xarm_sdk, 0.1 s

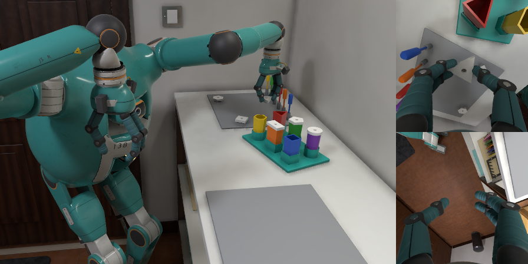R 401 -273 1068, 0 -1 -100, 95 31 0, 48, tips 0 -33 145, 12 32 147, -12 33 146. L 391 461 966, 0 0 -100, -37 -93 0, 31, tips 0 27 145, 12 -17 147, -12 -24 146. Base. Camera 922 -712 1434, -53 73 -44, 81 59 1
right.set_servo_cartesian([400.9, -273.3, 1068.3, 179.9, 0.3, 108.3])
right.set_gripper_position(326)
right.move_thumb(0.0, -33.2, 145.2)
right.move_index(11.5, 32.0, 146.6)
right.move_middle(-11.5, 32.6, 146.2)
left.set_servo_cartesian([391.1, 460.7, 966.1, 179.9, -0.2, -21.8])
left.set_gripper_position(208)
left.move_thumb(0.0, 27.2, 145.2)
left.move_index(11.5, -17.5, 147.0)
left.move_middle(-11.5, -24.2, 146.4)
base.move(0.0, 0.0, 0.0)

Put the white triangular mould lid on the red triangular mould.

right.set_servo_cartesian([400.8, -273.3, 1068.1, 179.9, 0.3, 108.3])
right.move_thumb(0.0, -33.3, 145.1)
right.move_index(11.5, 32.3, 146.1)
right.move_middle(-11.5, 32.3, 146.2)
left.set_servo_cartesian([430.6, 432.3, 981.1, 179.9, -0.2, -25.3])
left.set_gripper_position(107)
left.move_thumb(0.0, 18.3, 143.3)
left.move_index(11.5, -10.4, 145.0)
left.move_middle(-11.5, -19.1, 145.4)
base.move(-0.1, 0.0, 0.0)
